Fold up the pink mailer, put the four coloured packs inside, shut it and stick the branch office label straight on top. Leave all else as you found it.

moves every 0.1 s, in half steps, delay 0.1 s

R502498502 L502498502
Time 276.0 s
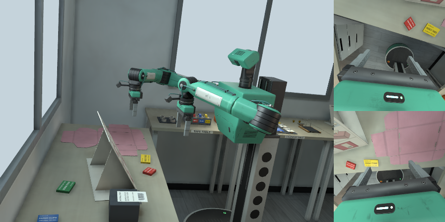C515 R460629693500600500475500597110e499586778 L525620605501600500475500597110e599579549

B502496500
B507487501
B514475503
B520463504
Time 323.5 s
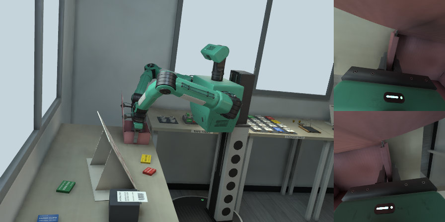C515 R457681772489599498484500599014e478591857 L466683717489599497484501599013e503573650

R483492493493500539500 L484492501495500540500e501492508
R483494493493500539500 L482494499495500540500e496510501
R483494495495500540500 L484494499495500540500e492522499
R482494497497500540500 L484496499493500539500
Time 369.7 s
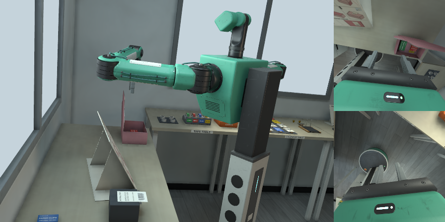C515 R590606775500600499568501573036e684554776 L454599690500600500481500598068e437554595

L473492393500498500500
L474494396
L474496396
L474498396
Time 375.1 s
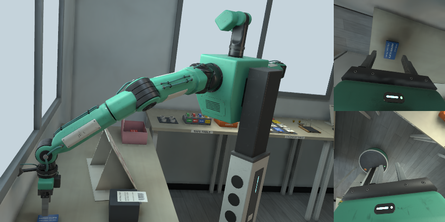C515 R590606774500600500568500573036e683555777 L406672504500600500476500597074e479563524

L506542511500502500500
L504548509
L504544503
L504534501
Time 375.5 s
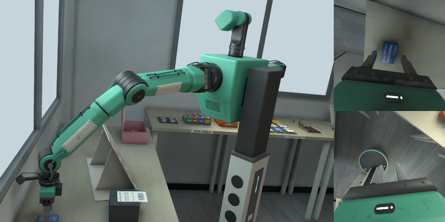C515 R590606774500600500568500573036e683554777 L407683506500600500477500597071e465562536

L504518501
hold
hold
L502496500500500500470
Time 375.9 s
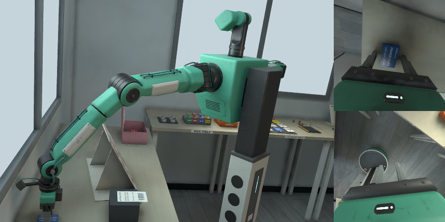C515 R590606774500600500568500573036e683555777 L407686506500600500477500597071e463563539

hold
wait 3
L502496500500500500496
hold
hold
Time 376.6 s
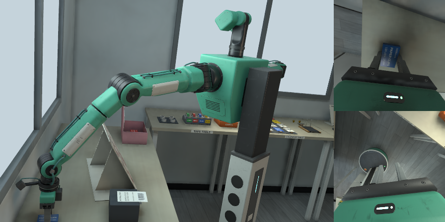C515 R590606774500600500568500573036e683554777 L407685506500600500477500597044e463563539

L502498498
hold
hold
L502472500500498500505
L503446505
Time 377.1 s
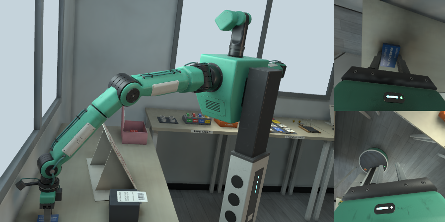C515 R590606774500600500568500573036e683554777 L407686506500600500477500597044e463564539

Re498502502 L504422521e571458434
Re498504502 L503406539e572456440
L500398557
L495404570500502502500
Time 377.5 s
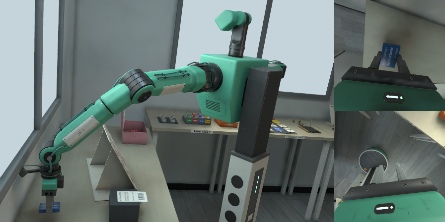C515 R590606774500600500568500573036e683555777 L408672510501600500476500597044e476556527

L498416577
L501418575
L501418575
L501416575
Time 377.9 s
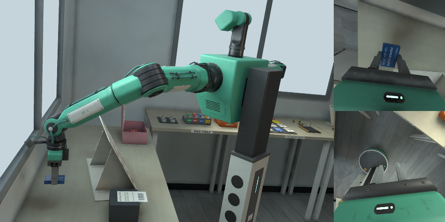C515 R590606774500600500568500573036e683555777 L407653526500600500477500597044e486549520

L501418575500502500500
L502418576
L502420578
L504422578e502504498
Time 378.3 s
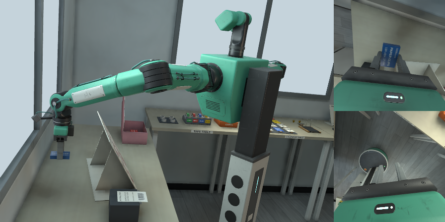C515 R590606774500600500568500573036e683555777 L406635542500600499478500597044e490545519

L506424578
L508426581
L511432587502502498500
L514436590
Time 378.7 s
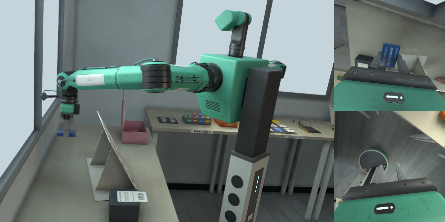C515 R590606774500600500568500573036e683555777 L407619559500600500478500597044e489546519

L518442593
L520446593
L523452596
L526458600500502500500
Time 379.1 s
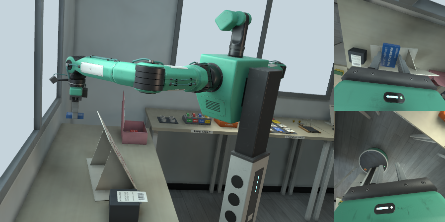C515 R590606774500600500568500573036e683555777 L410605582500600500478500598044e481549523

L529466599
L530470601
L534474602
L536482602
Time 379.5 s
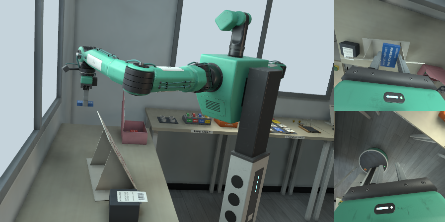C515 R590606774500600500568500573036e683555777 L415598601500600500479500598044e473552529

L539488601
L541492601
Re496500501 L542496603e443518567
L543498601500502500500
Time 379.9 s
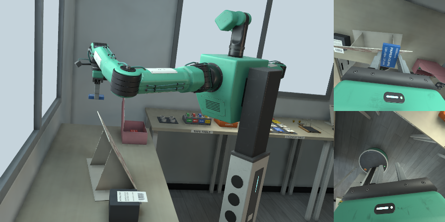C515 R590606774500600500568500573036e683555777 L423596624500600500479500598044e461557541

L543496601
L543498599
L543498601
L543498601
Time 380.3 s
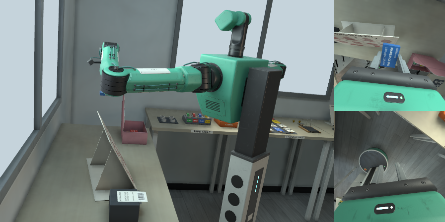C515 R590606774500600499568500573036e684555777 L432595646500600499480501598044e449561557

L543498599e461510592
Re498496502 L545498602502502498500
L543498599
L541502599
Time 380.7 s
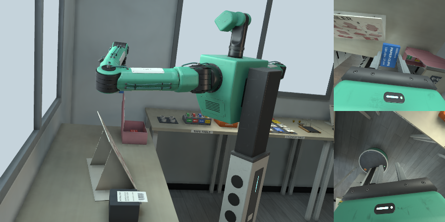C515 R590606775500600500568500573036e684555777 L442595671500600500481500598044e439563584

L542508595e484506601
L540510595e488490597
Re498498502 L540514595e492492600
L540516593e501502598
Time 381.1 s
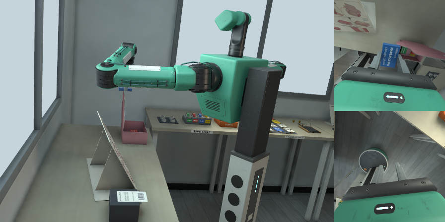C515 R590607775500600500568500573036e684555777 L449597690500600500481500598044e437562600

L540524593502502500500
L537532588
L534540581
L533550577
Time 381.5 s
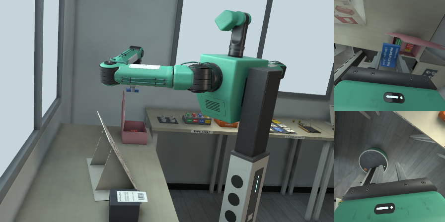C515 R590606775500600500568500573036e684555776 L457603711500600500481500598044e438564621

L530562569
L526568560502502500500
L520578546e520534546
L514586535e518536534
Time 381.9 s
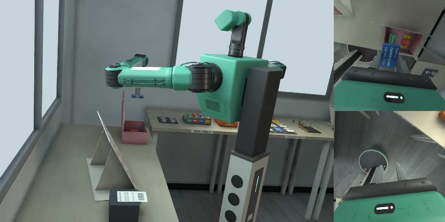C515 R590607775500600499568501573036e684555776 L464618728500600500482500598044e443572639

L509590520
L504592509
L500592500e517558505
L500594498500502500500e518556503
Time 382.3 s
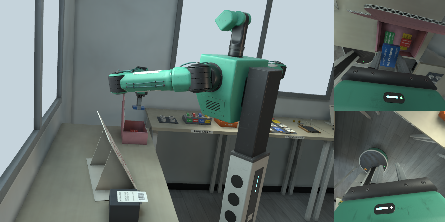C515 R590606775500600499568501573036e684555776 L466635733500600500482500598044e445580641

L501594496
L500594498
L500594498
L499592496
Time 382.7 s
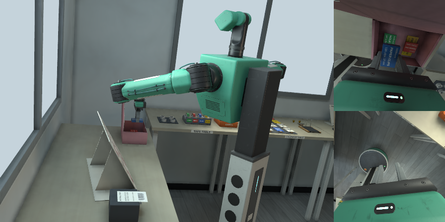C515 R590606775500600499568501573036e684555776 L466656733500600500483500599044e449591642

L499586496e519534508
L501580496
L500558498
L501538496
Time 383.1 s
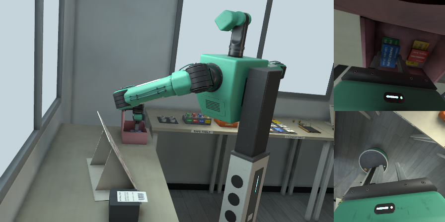C515 R590606775500600499568501573036e684555776 L466678733500600500483500599044e454601643

L500516498
hold
hold
hold
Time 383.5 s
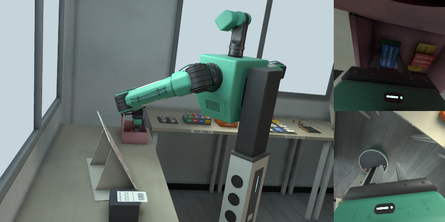C515 R590606775500600499568501573036e684555776 L466681733500600500483500599044e455602643

hold
hold
L499498496
L497498495
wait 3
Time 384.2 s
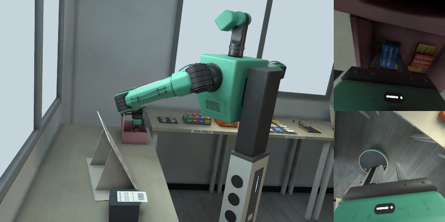C515 R590606775500600499568501573036e684555776 L466681732500600500483500599044e455602643

L500498498500500500514
hold
hold
hold
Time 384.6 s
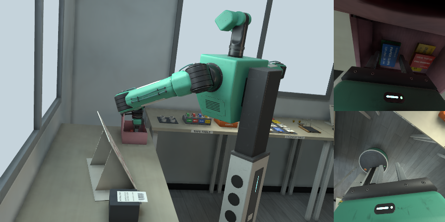C515 R590606775500600499568501573036e684555776 L466681732500600500483500599058e455602643

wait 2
L501478496
L501452496
L500426498
L501410496500502500500
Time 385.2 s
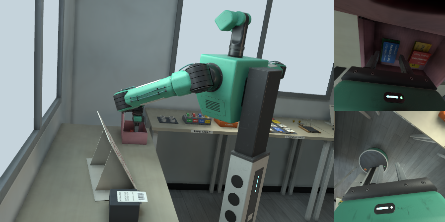C515 R590606775500600499568501573036e684555776 L466675732500600500483500599058e454600642

L504404487500506500500e475456489
L509408475500510500500e473454481
L515430452500520500500
L523456431500530500500
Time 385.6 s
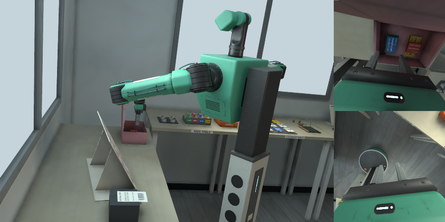C515 R590607775500600499568501573036e684555776 L467655729500600500489500599058e448591639

L526478421500534500500
L526488421500534500500
L526494421498536500500
L527494420498536500500e486488443
